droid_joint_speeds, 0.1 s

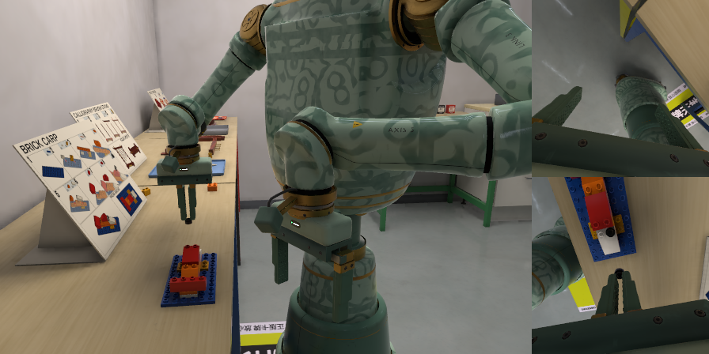R joints 32 33 -57 119 92 -132 54, 324 -144 102, -1 -1 -100, 86 -51 0, 8. L joints 39 56 -63 121 90 -106 92, 336 256 106, 0 0 -100, 0 -100 0, 110. Torso joints 452. Base. Camera 678 628 410, -57 -78 -26, -80 59 -2

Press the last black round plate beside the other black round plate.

[0.11, -0.48, -0.17, -0.38, -0.12, -0.07, 0.13, 1.00, -0.01, 0.00, 0.00, 0.00, -0.01, 0.00, 0.01, 0.00, 0.004, 0.000, 0.000, 0.00]
